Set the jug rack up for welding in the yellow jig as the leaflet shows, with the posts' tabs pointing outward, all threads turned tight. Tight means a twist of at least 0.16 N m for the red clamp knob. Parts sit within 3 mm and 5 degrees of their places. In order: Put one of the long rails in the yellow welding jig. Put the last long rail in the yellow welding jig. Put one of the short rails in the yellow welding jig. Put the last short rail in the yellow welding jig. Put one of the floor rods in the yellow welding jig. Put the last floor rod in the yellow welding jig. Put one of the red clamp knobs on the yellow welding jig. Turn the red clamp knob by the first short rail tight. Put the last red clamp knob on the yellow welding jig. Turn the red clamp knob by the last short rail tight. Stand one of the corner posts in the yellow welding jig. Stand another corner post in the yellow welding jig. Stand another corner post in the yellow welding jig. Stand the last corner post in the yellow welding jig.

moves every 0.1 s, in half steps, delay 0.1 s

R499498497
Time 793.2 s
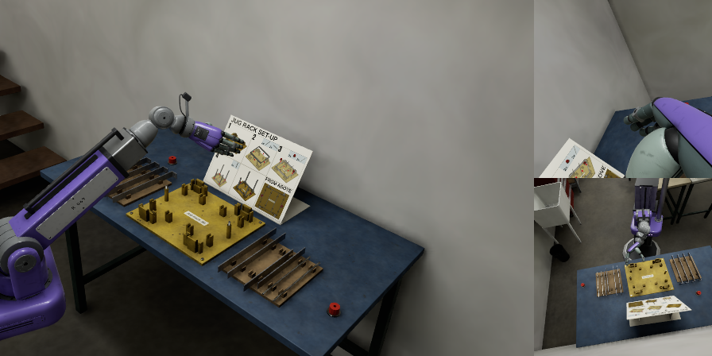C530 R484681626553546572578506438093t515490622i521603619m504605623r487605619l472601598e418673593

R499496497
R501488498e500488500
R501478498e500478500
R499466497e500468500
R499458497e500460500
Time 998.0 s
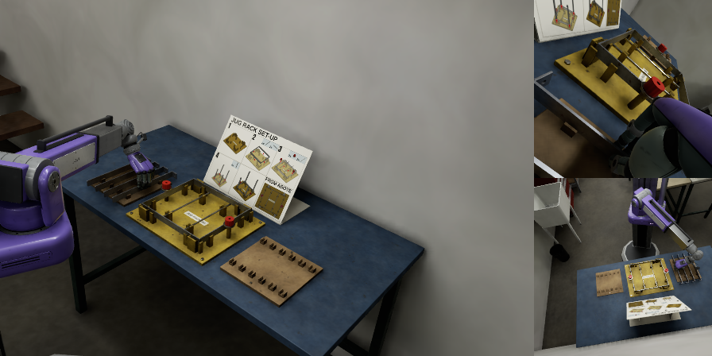C530 R404769685500600500577500436001t515539623i521555621m504555624r487554620l472555607e377713675

Rt500508497i500498499m500495498r500498499l500496499
Rt501513495i499496499m500494498
Rt501516494i499494499m501494498r501497499
Rr501498499l500505501
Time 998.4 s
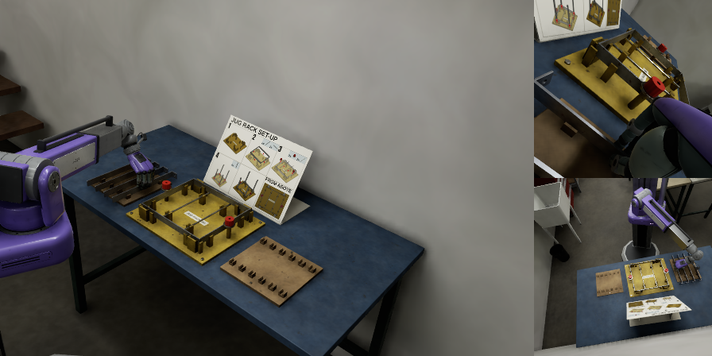C530 R404769685500600500577500437000t515540622i521554621m504554624r487554619l472551606e377713675

Rl501500500
Rm500494497l501501501
Rt501514494l500505501
Rl500505501
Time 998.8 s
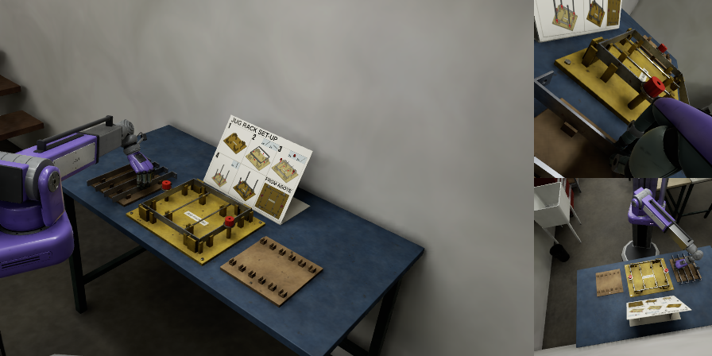C530 R404769685500600500577500437000t515540622i520554621m504554624r488554619l473553607e377713675

Rl500499500
Rt502514494r500499500l500499500
R501500498
Rl500499500
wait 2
R501468498
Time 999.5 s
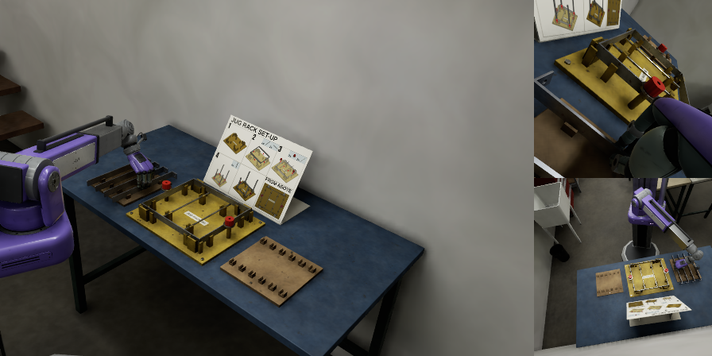C530 R404769685500600500577500437000t515540622i520554621m504553624r487554620l472555607e377713675

R503438499502500501500
R508422502513494501500
R514428504522486504500t501514494r500498499
R519440507529480504500
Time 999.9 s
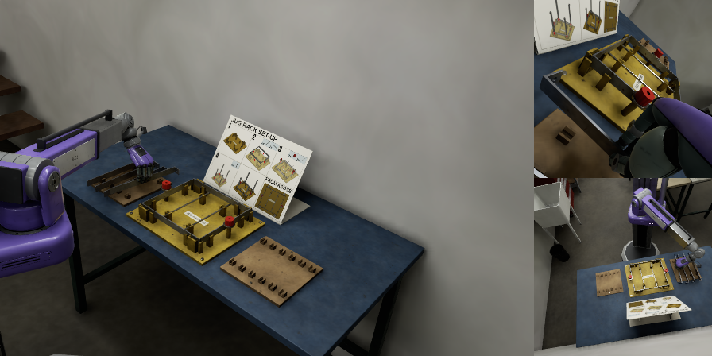C530 R405760686499600503578502438000t516540622i520555621m504553623r488553619l473554607e377704674

R524450511533478504500
R526458514535478505500
R526462514535478505500
R527462513535478505500
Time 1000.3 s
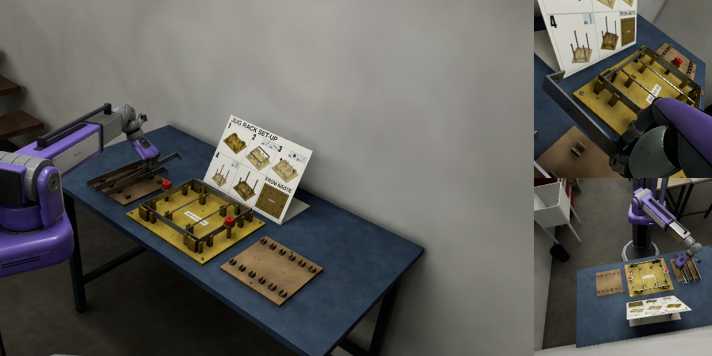C530 R409750689494597523586517452000t516540622i520555621m504553623r487552619l473554607e381694663

R527460513537478506500
R527462513537478506500
R526462514535478505500i500493498
R526462514536478503500
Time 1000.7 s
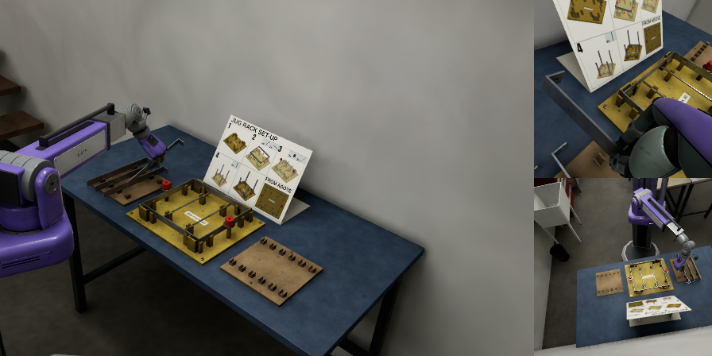C530 R414743693484588544591530471000t516540622i520555621m504553623r487552619l473554607e388689651

R527464517536478503500
R526466516538478504500
R525466518538478504500
R526464516538478504500
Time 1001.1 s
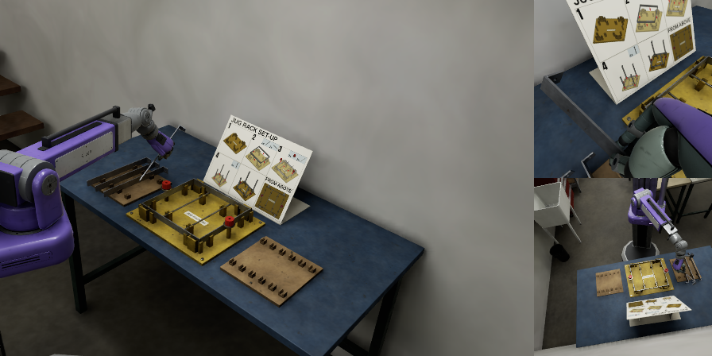C530 R419735697474575561592537493000t516540622i521555621m504553623r487552619l473554607e396687642

R526464516538478504500
R526464514536478503500t500513495
R528462511536478503500
R534462507536478503500
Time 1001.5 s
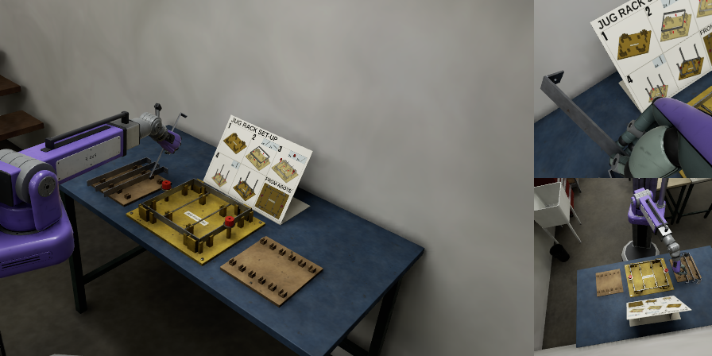C530 R423728701462558572591539517000t516540622i521554621m504553623r487552619l473554607e405689635

R539462501537478502500
R548464491538478500500
R555466481536480499500
R562470471537478497500
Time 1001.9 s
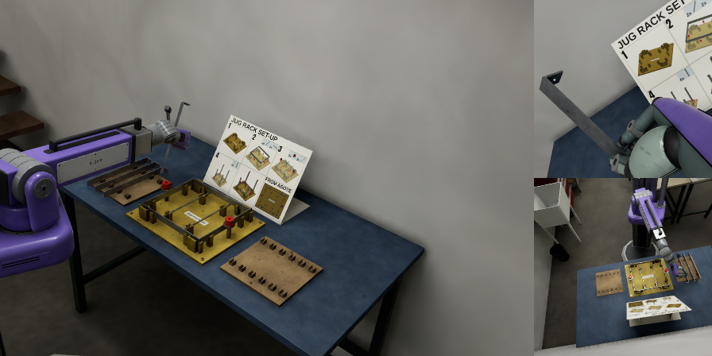C530 R430720702450539577586533539000t515540622i521554621m504553623r487552619l473554607e417692630

R561476464535478496500
R560476460536478494500
R557476458536478494500
R556478460536476494500
